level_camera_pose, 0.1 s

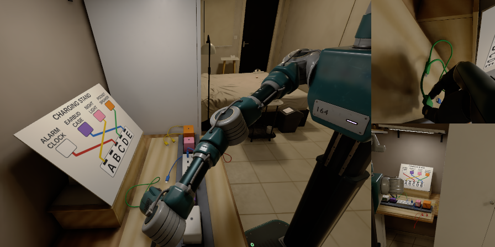R -102 512 357, 31 74 60, -89 0 45, 4, tips 16 34 124, 16 60 125, 7 44 64, -10 42 57, -22 42 51. Base. Camera 556, -2 49 87, 100 5 0
R475628339531574560411500545004t500500500i500500500m500500500r500500500l500500500 B500500500

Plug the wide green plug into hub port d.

R475621339531574560411500545000t501507498i500492497
